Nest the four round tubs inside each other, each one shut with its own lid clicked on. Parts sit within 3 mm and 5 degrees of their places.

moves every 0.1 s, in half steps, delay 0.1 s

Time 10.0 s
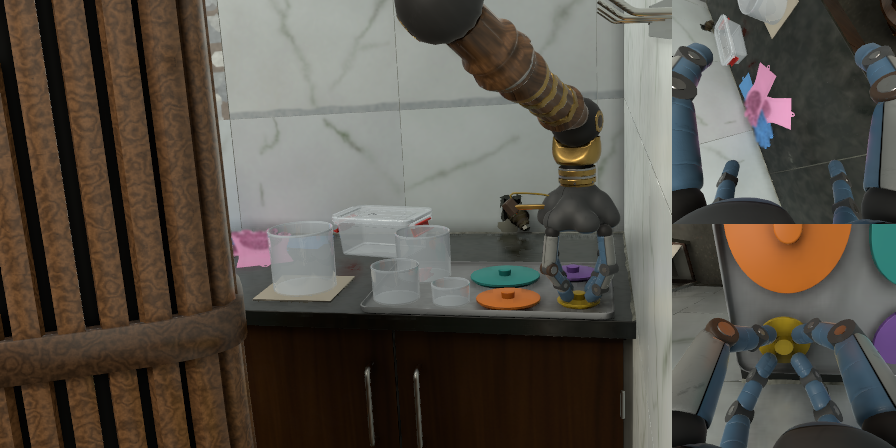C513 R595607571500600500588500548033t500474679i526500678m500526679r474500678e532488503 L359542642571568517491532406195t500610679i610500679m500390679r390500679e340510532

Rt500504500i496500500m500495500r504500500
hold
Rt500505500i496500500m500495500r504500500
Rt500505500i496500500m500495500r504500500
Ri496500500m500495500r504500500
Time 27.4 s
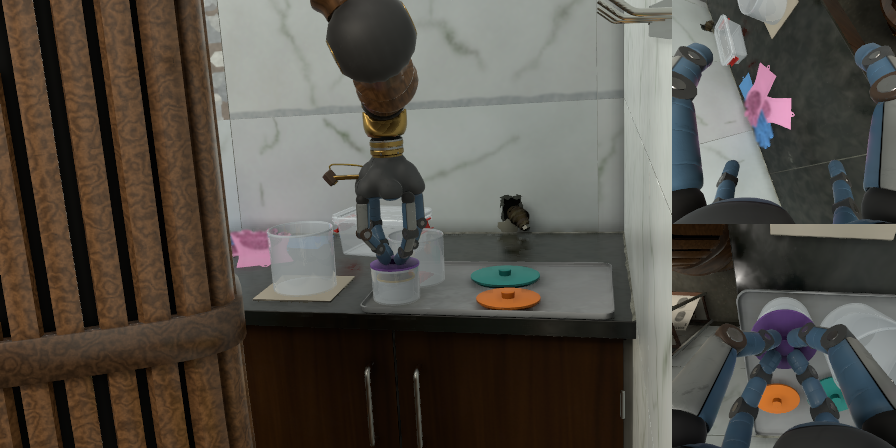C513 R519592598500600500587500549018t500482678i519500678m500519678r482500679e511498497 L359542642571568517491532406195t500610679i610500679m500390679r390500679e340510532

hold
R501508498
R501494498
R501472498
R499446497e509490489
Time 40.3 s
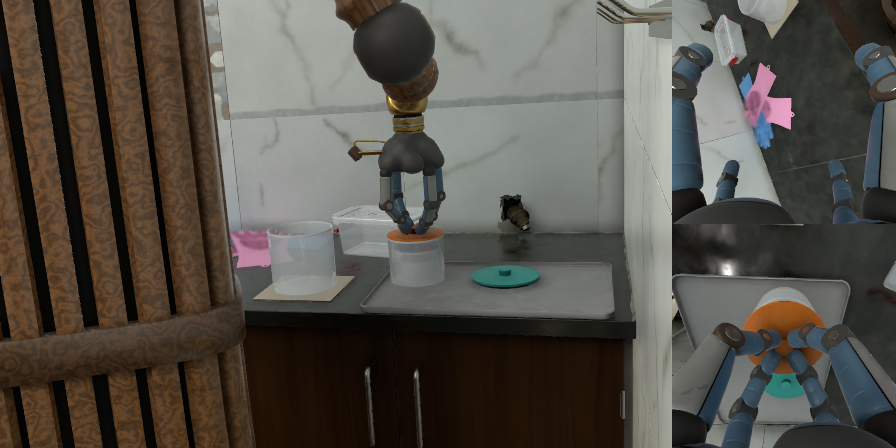C513 R532586624500600500587500548018t500481678i519500678m500519678r482500678e520500522 L359542642571568517491532406195t500610679i610500679m500390679r390500679e340510532

R499490497
R499464497
R499434497
R493412496e516490496
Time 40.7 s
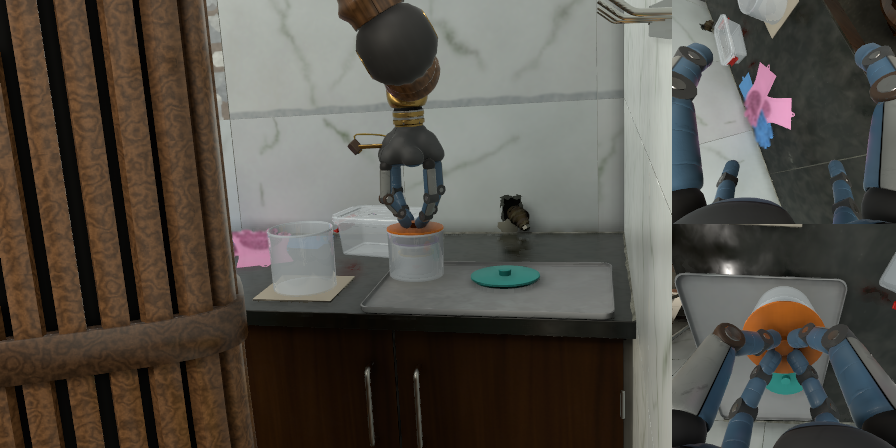C513 R532578624500600500587500548018t500481678i519500678m500519678r482500678e520500520 L360542643571568517491532406195t500610679i610500679m500390679r390500679e340511532

R481400496e516490500
R461404500e505498507
R438416503e494506515
R416432504e483512520
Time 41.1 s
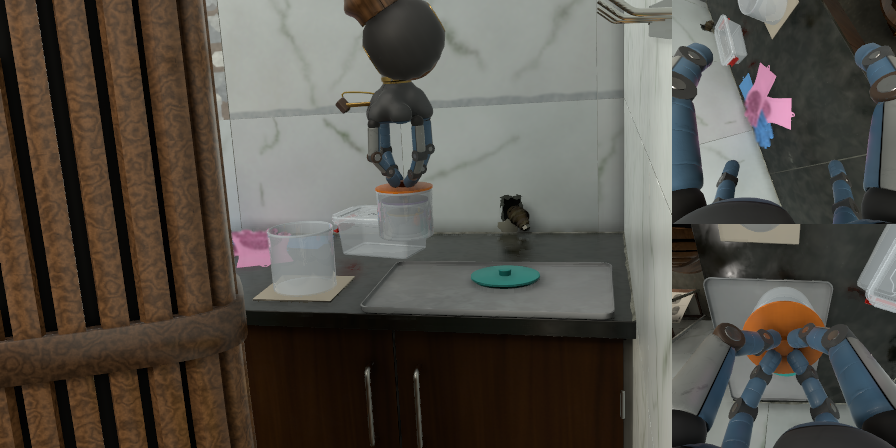C513 R524558624500600501587500548018t500481678i519500678m500519678r482500678e522499520 L359541642571568517491532406195t500610679i610500679m500390679r390500679e340511532

R402446505e476514525
R395458506e469518528
R394468503e466520531
R393478505e460520532
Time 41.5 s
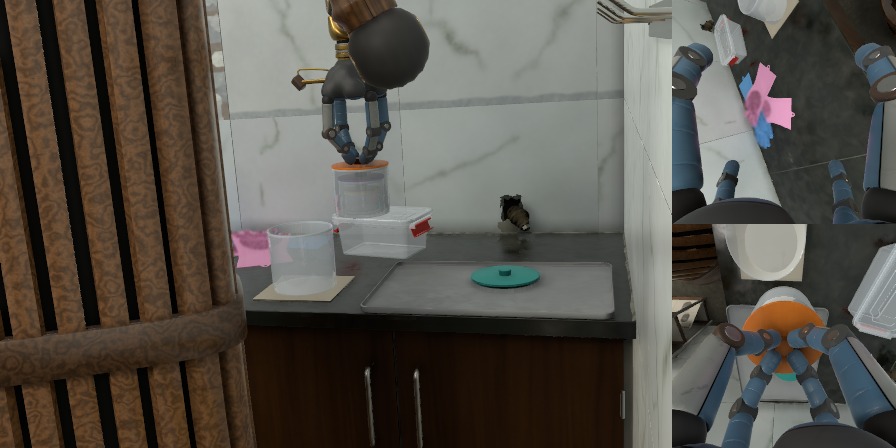C513 R504549625500600500588500548018t500481678i519500678m500519678r482500678e518501523 L359542642571568517491532406195t500610679i610500679m500390679r390500679e340510532

R396486504e459520531
R403496503e461518528
R420504502e465516524
R443510502e475510515
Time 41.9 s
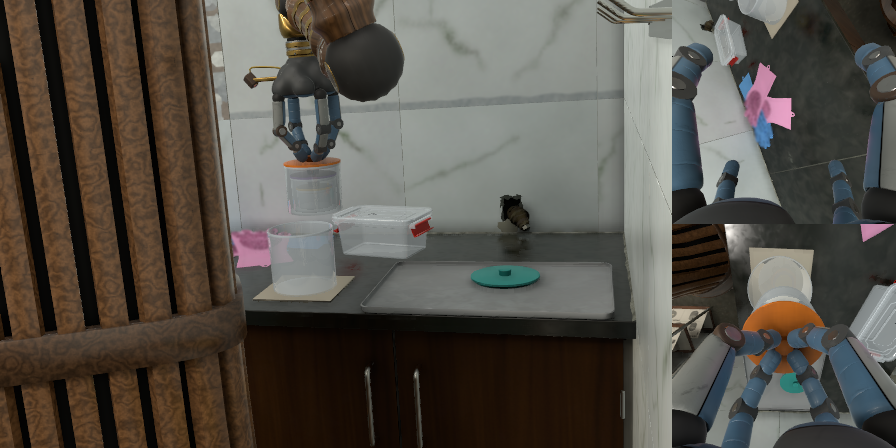C513 R483547627500600500588500548018t500481678i519500678m500519678r482500678e509505529 L359542642571568517491532406195t500610679i610500679m500390679r390500679e340511532

R463514499
R483508497
hold
hold
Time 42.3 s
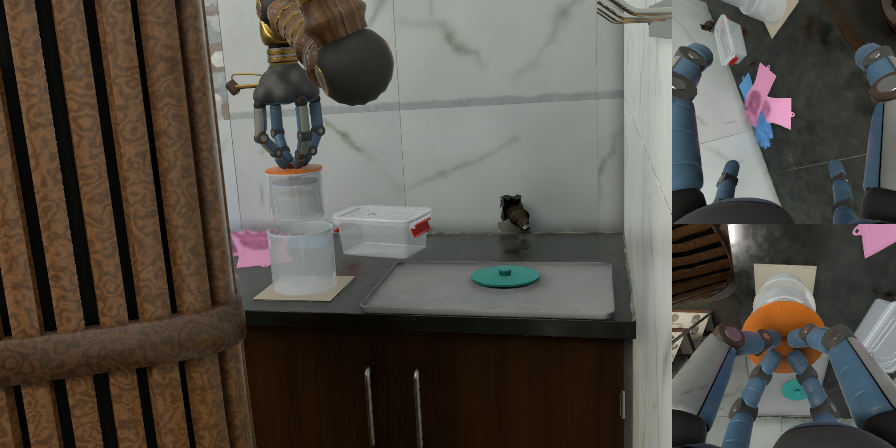C513 R476550627500600500588500548018t500481678i519500678m500519678r482500678e506507531 L359542642571568517491532406195t500610679i610500679m500390679r390500679e340511532

hold
hold
hold
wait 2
R500512496
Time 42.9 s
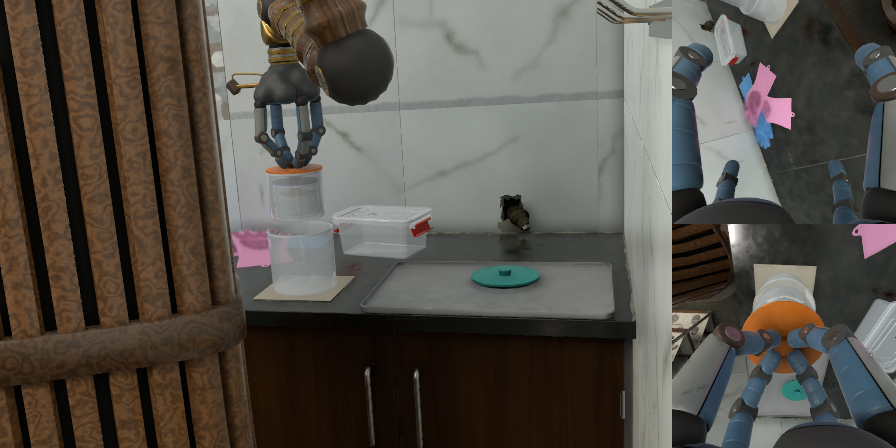C513 R476550627500600500587500548018t500481678i519500678m500519678r482500678e506507531 L359542642571568517491532406195t500610679i610500679m500390679r390500679e340510532

R500528496
R499542497
R499552497e510496494
R499560497e513496494
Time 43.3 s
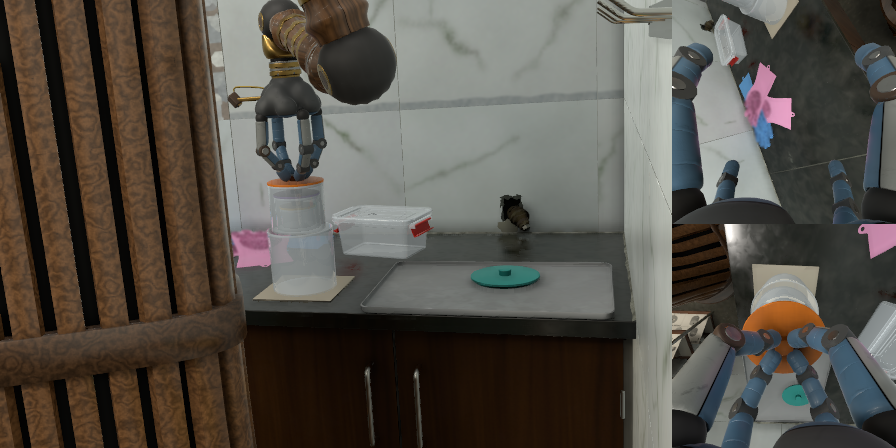C513 R476557627500600500588500548018t500481678i519500678m500519678r482500678e507506530 L359542642571568517491532406195t500610679i610500679m500390679r390500679e340510532

R499564497e506498494
R499564497e503498495
R499564497
R499558497
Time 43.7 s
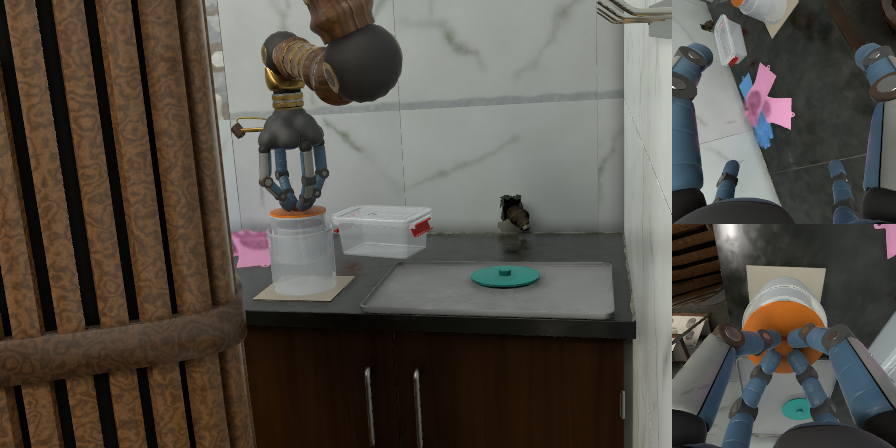C513 R476572627500600499588500548018t500481678i519500678m500519678r482500678e509505528 L359541642571568517491532406195t500610679i610500679m500390679r390500679e340510532

R499548497
R501534498
R499522497
R498510496
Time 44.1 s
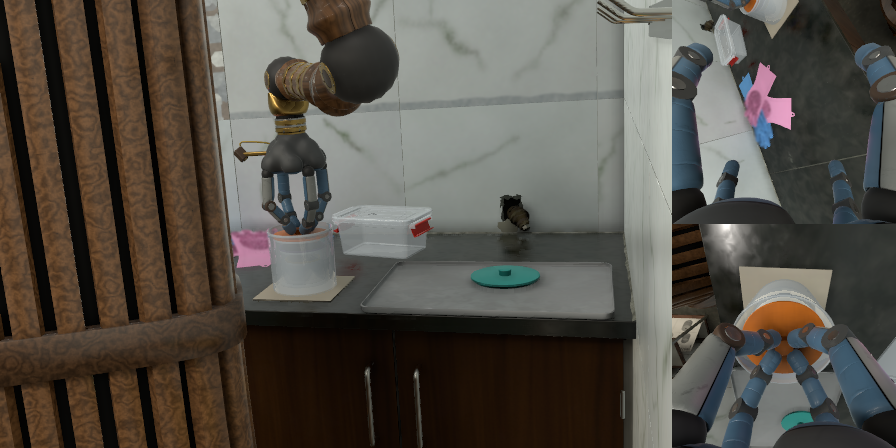C513 R476583627500600499587500548018t500481678i519500678m500519678r482500678e508506528 L359542642571568517491532406195t500610679i610500679m500390679r390500679e340510532

R499500497
hold
hold
hold
R499500497e504500505
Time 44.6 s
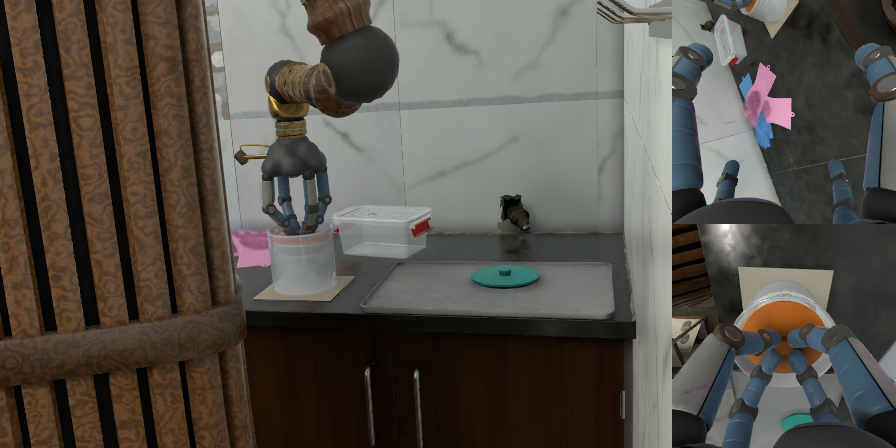C513 R476584627500600500587500548018t500481678i519500678m500519678r482500678e508506528 L359542642571568517491532406195t500610679i610500679m500390679r390500679e340510532

R498502499
R498502499
R499504497t500506498i492500497m500492496r509500496
Rt500502499i497500499m500497499r503500499
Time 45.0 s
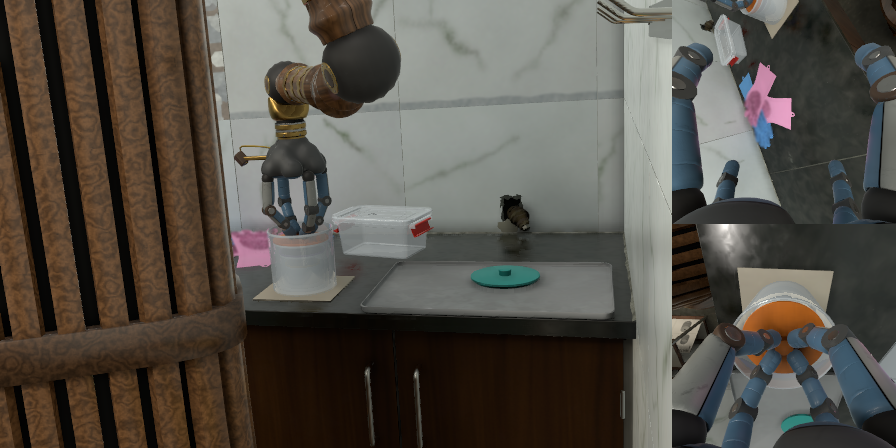C513 R476584627500600500588500548018t500481678i519500678m500519678r482500678e508506528 L359542642571568517491532406195t500610679i610500679m500390679r390500679e340511532

Rt500499500i501500500m500501500r499500500
Rm500501500r499500500
Rt500498500i502500500m500502500r498500500
Rt500498500i502500500m500502500r498500500
Rm500502500r498500500
Rt500498500i502500500m500502500r498500500
